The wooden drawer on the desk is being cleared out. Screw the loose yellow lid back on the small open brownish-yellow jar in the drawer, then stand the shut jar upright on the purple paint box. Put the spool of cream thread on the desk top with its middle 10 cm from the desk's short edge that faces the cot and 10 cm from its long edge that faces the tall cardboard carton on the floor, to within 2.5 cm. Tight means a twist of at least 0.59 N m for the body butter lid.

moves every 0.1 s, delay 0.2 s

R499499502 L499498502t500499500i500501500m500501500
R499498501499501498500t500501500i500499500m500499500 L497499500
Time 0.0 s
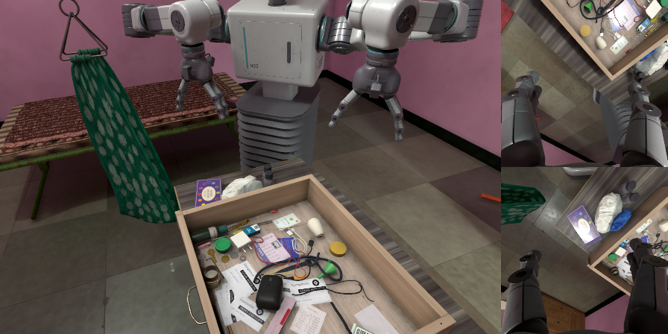C536 R468586444500600500591500459126t500425646i512574647m488574647e411540522 L571582403500600500409500541126t500575645i512426647m488426647e643537467

R499496499497503494500i500499500m500499500 L493500499499502500500
R499493496495508487500t500501500 L485502496499504501500t500499500i500501500m500501500
R498491493493512480500t500513504i500490503m500490503 L476503493499506501500t500488504i500509503m500509503
R496489490492516472500t500502500i500498500m500498500 L467505490498508502500t500497500i500503500m500503500
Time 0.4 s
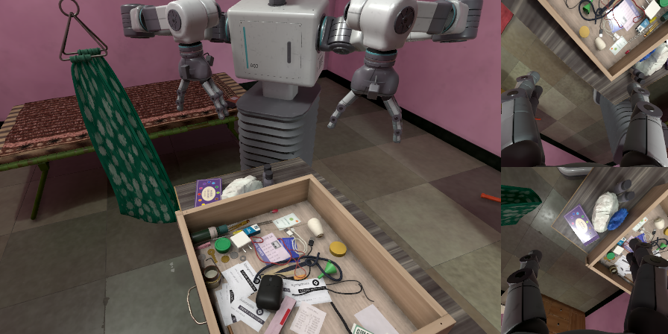C536 R468586443505600498590494457126t500426646i512573647m488573647e410540523 L569582402500600500409500542126t500574646i512427647m488427647e642537466

R496488488492518467500t500503499i500497499m500497499e475525527 L461506488497510502500t500497499i500503499m500503499
R497487486493518463500i500499498m500499498e477528528 L459508487497511502500i500501499m500501499
R498486486494517460500t500502499i500497499m500497499e481531525 L459508486497511502500t500498499i500503499m500503499
R498487485497516459500t500507500i500496500m500496500 L459508486497511503500t500497500i500504500m500504500
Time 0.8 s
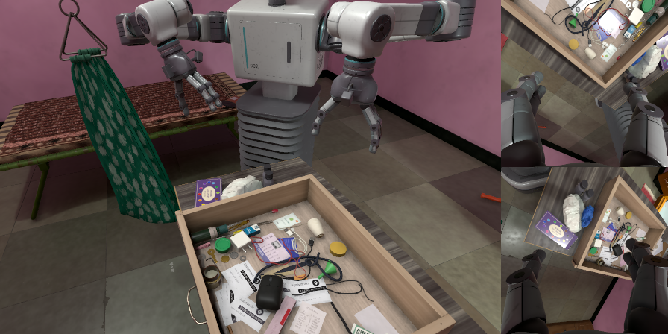C536 R468581438541589482568457441119t500432646i512567647m488567647e401548531 L555585397497600498415499553119t500568646i512433647m488433647e634535460

R498488485499515458500t500504500i500495500m500495500 L459508486497511503500t500496500i500504500m500504500
R499488485501512458500t500508500i500490500m500490500 L459507486497510502500t500491500i500504500m500504500e464497486
R499488485502510458500t500504501i500497501m500497501 L460507486497510502500t500491500i500505500m500505500
R500487485503507457500t500514502i500489502m500489502 L459507486496511502500t500492500i500509500m500509500
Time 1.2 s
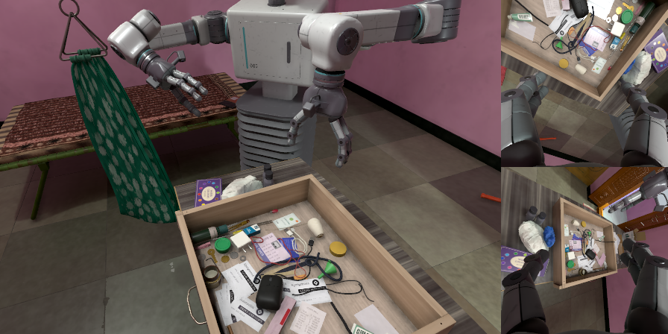C536 R468576431577553466519429432108t500437646i512562647m488562647e395561541 L539589391494600495424499565110t500564646i512437647m488437647e621534454

R502488484505504457500t500499499i500497499m500497499 L459509486496511502500i500502500m500502500
R503488483505501457500t500502498i500492499m500492499e530563485 L460508486496510502500t500490501i500511501m500511501
R504487482505499458500t500505498i500492499m500492499e545573479 L461508486497510502500t500504500i500502500m500502500
R503489482506496457500t500509500i500490500m500490500e561574475 L460507486496511502500t500501499i500507499m500507499
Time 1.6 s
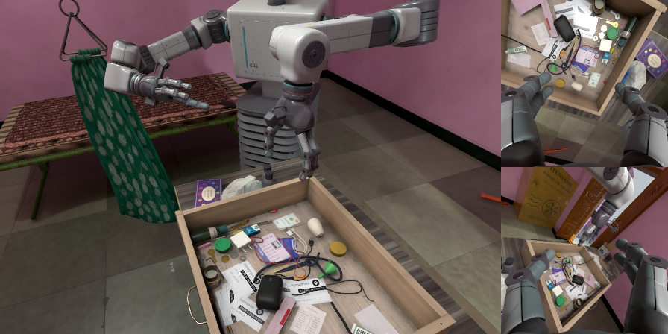C536 R469570424591504460471436428092t500444647i512553647m488553647e397578542 L521593384491599492435500576094t500555646i512443647m488443647e606534449

R503487483505493458500t500509500i500495500m500495500e572561471 L460507486496511502500t500496499i500508499m500508499
R504488485503491460500t500508500i500495500m500495500e577545469 L460507487496510502500t500490500i500511500m500511500
R505489486502490465500t500507500i500495500m500495500e574528469 L461508487496510501500t500490500i500505500m500505500
R505491489501491473500t500507500e559513473 L462507487496510501500t500492500i500505500m500505500
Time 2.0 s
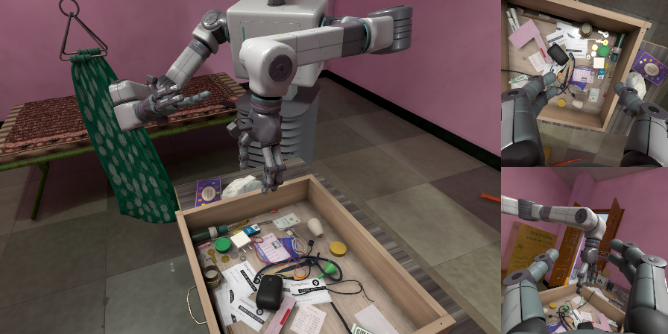C536 R469564416581454464447468422074t500453646i512545647m488545647e419606533 L504597378487599489447502585081t500551646i512453646m488453646e590537446

R503494493500494482500t500501500i500495500m500495500e538503481 L467506489496509501500t500494500i500505500m500505500
R501495498500497490500t500501500i500499500m500499500e520499488 L475505492497506501500t500494500i500505500m500505500
R501496501500498496500t500511498i500491499m500491499e510497493 L483502496497504501500i500504500m500504500
Rt500502500i500499500m500499500e503497495 L491500499t500491498i500508499m500508499
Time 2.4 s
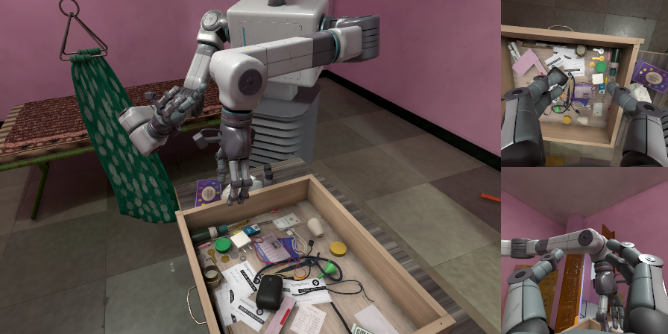C536 R469561411564429471448488415063t500459646i512539647m488539647e442614524 L490600372484598487459506591065t500542646i512460647m488460647e572542446

Rt500509499i500493499m500493499 L497499501499501501500t500480495i500516497m500516497
Rt500496500i500503500m500503500 Lt500501500i500499500m500499500
Rt500496500 Li500495501m500495501
L501498502
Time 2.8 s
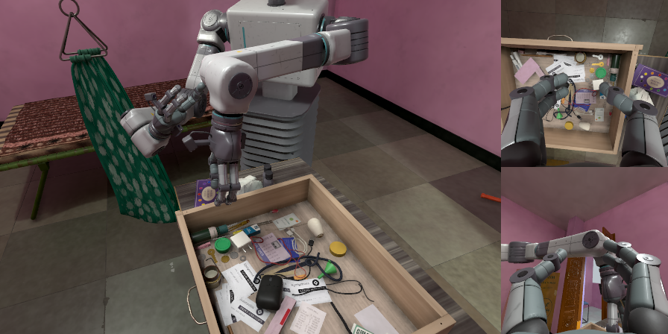C536 R470560411563428472449489415051t500466645i512534646m488534646e445614523 L486601371483597486462507592039t500527643i512471645m488471645e566543447

hold
hold
R500497502 L502497503i500499500m500499500
R500497503 L502496503
hold
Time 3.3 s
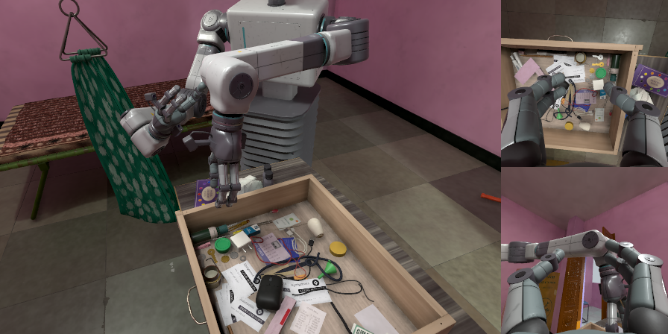C536 R470560411563428472449489415060t500461645i512538646m488538646e445614523 L486601371482597485462507592057t500538645i512464647m488464647e567543447

hold
hold
R501499501 L500499502
R500504501e509505495 L500505502e494517498
R500512500e516517493 L500514502501500499500e497535493
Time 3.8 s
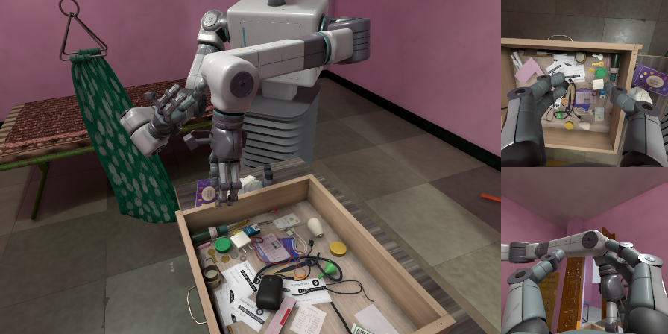C536 R469560412564428471449489415060t500461645i512538646m488538646e445615524 L486600371482597485462507592057t500538645i512463646m488463646e567543447

R500522499e518530493 L502525501e500550489
R500528498501500499500e517535493 L501529499e502556487
R499530499e516535494 L501531500e502557488
R500524502e511531494 L500525502e501548490
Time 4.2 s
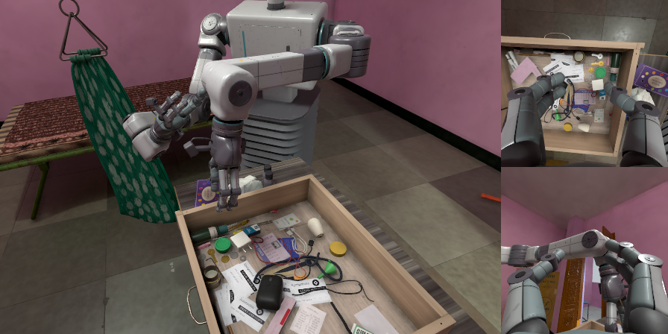C536 R470566411564428471449489415060t500461645i512538646m488538646e450621522 L486606372483598486462506592057t500538645i512463646m488463646e568554445

R501521504e507530494 L501521503e500543491
R501518503e505530494 L500518502e498540491
R500518502e505529493 L500518502e497540491
R500519501e505530493 L500520502e496542491
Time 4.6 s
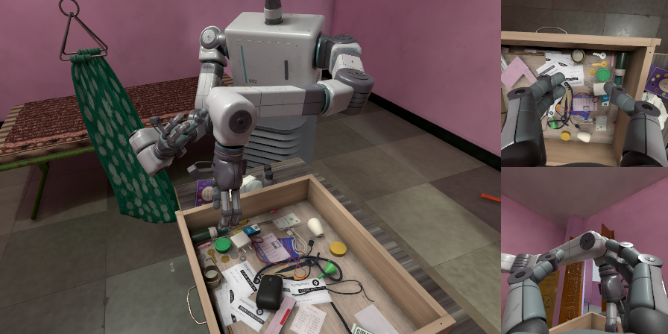C536 R469578411563428471449490415060t500461645i512538646m488538646e455636521 L486618371483598486462506592057t500538645i512463646m488463646e571575440

R500517501e504530493 L500517501e496541492
R501518502e505531493 L501518502e494545492
R501515503499500500500e505531492 L501514502e492545492
R501508504e503529491 L501507503499500500500e490542493
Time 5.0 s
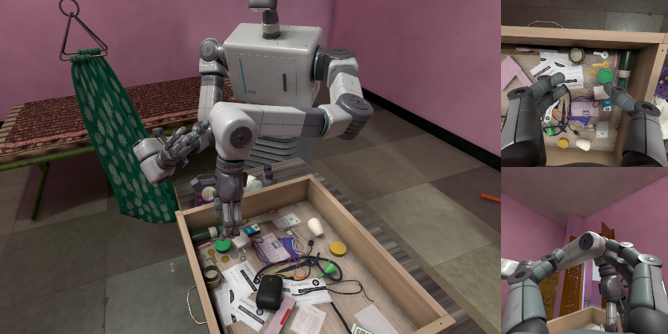C536 R469586411563428471449490415060t500461645i512538646m488538646e457649519 L486627371483598486462506592057t500538645i512463646m488463646e572592436

R501499504499500501500e503517492 L500498503e488529497
R501495504e502504495 L500494503e490513500
R500494504499500500500e501495497
hold
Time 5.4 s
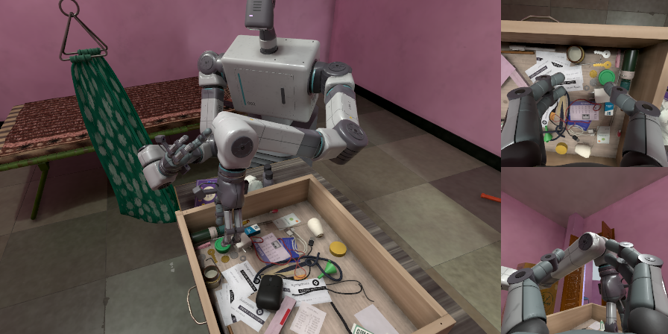C536 R470591411563428471449489415060t500461645i512538646m488538646e459661517 L486632371483598486462507592057t500538645i512463646m488463646e570609433

hold
L498506497
R500500500 L496508495
L493513491
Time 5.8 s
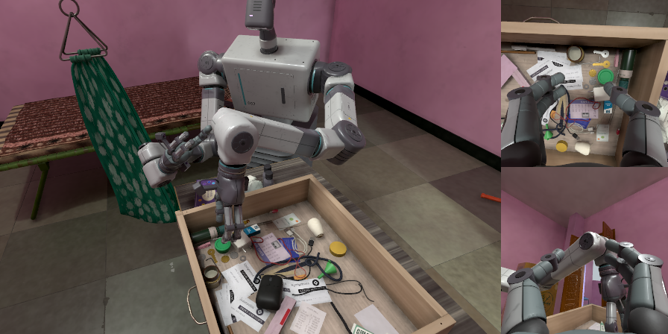C536 R470590412563428472449488415060t500461645i512538646m488538646e460660517 L486630372483597485462507592057t500538645i512463646m488463646e569609433

L491518488
L489526484
L488530483
L488534486
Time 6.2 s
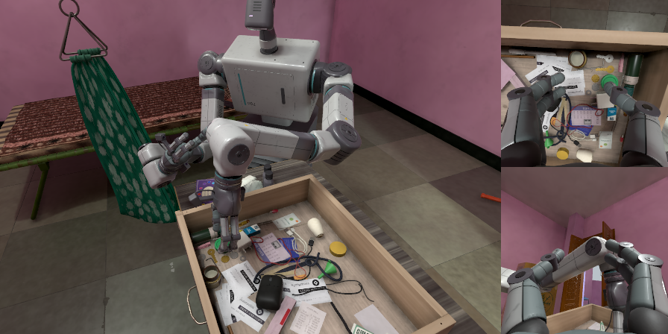C536 R470590412563428472449488415060t500461645i512538646m488538646e460660517 L484635368483598486462507592057t500538645i512463646m488463646e565609434

L490534489t500499500i500501500m500501500
L493532493
L495528496
L497521498t500494499i500504499m500504499
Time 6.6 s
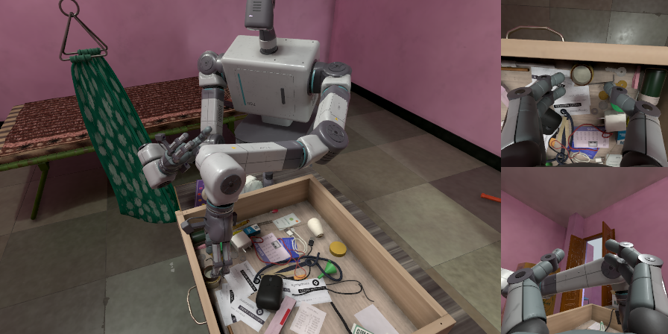C536 R470590412563428472449489415060t500461645i512538646m488538646e460660517 L479649361483598486462507592057t500538645i512463646m488463646e557610436

L498515499t500499500i500501500m500501500
L499509501
L499506501
hold
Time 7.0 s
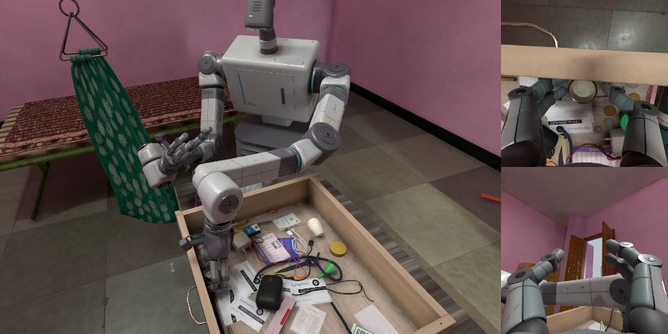C536 R470590412563428472449488415060t500461645i512538646m488538646e460660517 L477659359483598486462507592051t500534645i512466646m488466646e553612438

hold
hold
Lt500498500i500503500m500503500
L501500503500500500500t500492500i500508500m500508500
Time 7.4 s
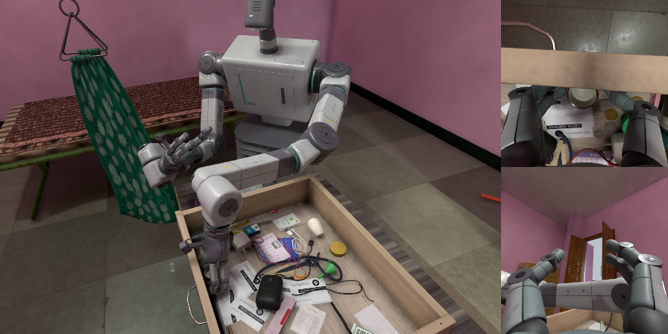C536 R470590412563428472449489415060t500461645i512538646m488538646e460660517 L477660359483597486462507592054t500536645i512465646m488465646e552612438

Lt500488500i500512500m500512500
Lt500488500i500512500m500512500
Lt500488500i500512500m500512500
Lt500496499i500502499m500504499
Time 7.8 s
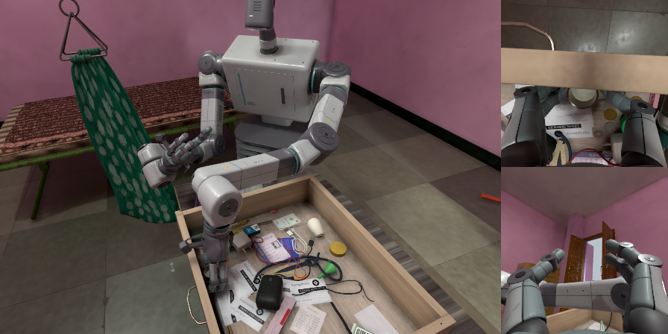C536 R470590412563428472449489415060t500461645i512538646m488538646e460660517 L477660359483597486462506592039t500529646i512474647m488473647e552612438

Lt500485495i500509497m500511496
Lt500476490i500516494m500518493
Lt500473489i500519493m500521493
Lt500473489i500520493m500522492
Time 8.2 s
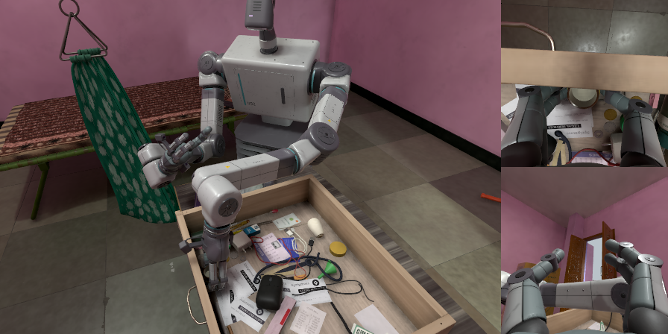C536 R470590412563428472449489415060t500461645i512538646m488538646e460660517 L477660359483597486462507592036t500528646i512476647m488474647e552612438

Lt500474490
hold
Lm500522493
hold
L503496502
L504489503
L506476505
L507463508e509489494
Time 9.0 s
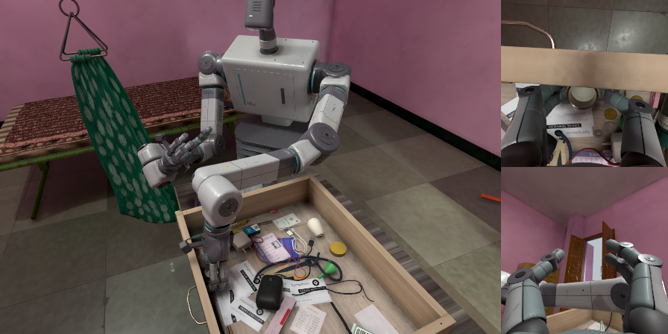C536 R470590412563428472449489415060t500461645i512538646m488538646e460660517 L477660359483598486462507592034t500526645i512477646m488474647e553613438

L509451510500499501500e512484493
L511441512501498502500
R501497500e495497497 L512436516503496506500
R503497498e492497497 L513435520506493509500
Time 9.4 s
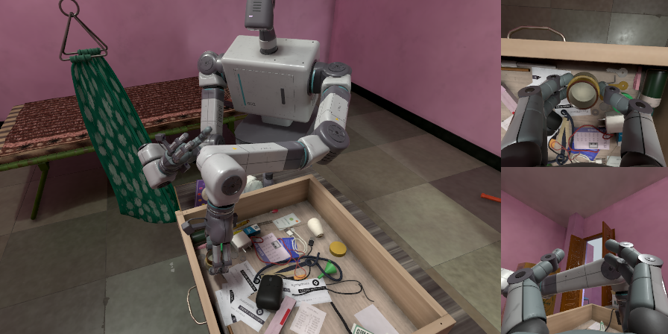C536 R470590412563428472449488415060t500461645i512538646m488538646e460661517 L480644362482597485461507592034t500526645i512477646m488474647e559610436

R506495495e490496495 L515435524509489513500
R510493493500500501500e492494493 L515436527511486516500
R512492492e496492491 L516438529512484518500
R513490490500500501500 L516438529514484518500e525492496
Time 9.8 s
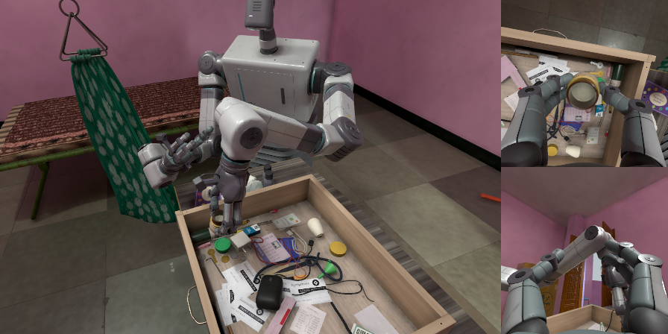C536 R471589410563428472449488415060t500461645i512538646m488538646e458660517 L485618370470595491450493587034t500526645i512477646m488474647e567606433

R514490490 L515438529515485517500e531482495
R514490490501500501500 L515438529516486517500e529482496
R514491490 L514440529517487517500e519490499
R513490489e496488489 L512443529517488516500e511495500
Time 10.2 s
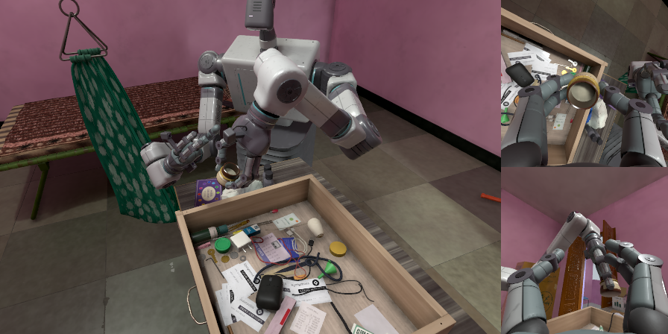C536 R477586406564429472449488415060t500461645i512538646m488538646e457657513 L491594381449586498438464570034t500526645i512477646m488474647e579603431

R512491491500500501500e492489490 L505458526514490513500
R509493492e491491491 L497474523512493510500
R506494495 L489494519508496506500
R504496497 L484506515504498503500
